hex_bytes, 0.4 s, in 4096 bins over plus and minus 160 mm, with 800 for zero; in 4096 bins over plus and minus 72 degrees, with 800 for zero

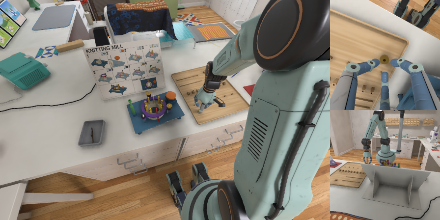R 204 583 407, 0 100 0, -99 0 -17, 31, tips 0 -23 147, 20 12 146, -21 12 147. Camera 642, 0 83 55, 100 0 0

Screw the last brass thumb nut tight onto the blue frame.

7FD8078008018007DCC85800800800800800800800800800
